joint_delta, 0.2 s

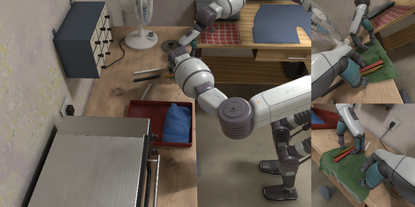R joints 78 70 -66 113 63 -46 28, 676 -301 843, -4 12 -99, 94 34 1, 24, tips 21 36 153, 30 80 155, 6 81 155. L joints 99 22 -86 88 83 -48 -15, 724 -158 841, 0 -3 -100, -23 97 -3, 42, tips 21 -27 153, 30 -89 154, 6 -90 154. Torso joints 436. Base. Camera 700 984 1855, 9 -67 -74, -100 -9 -4

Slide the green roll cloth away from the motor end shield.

R500481502508478483526501t500499501i500500500m501500500 L493523506511508498483505t499505501 B500500500
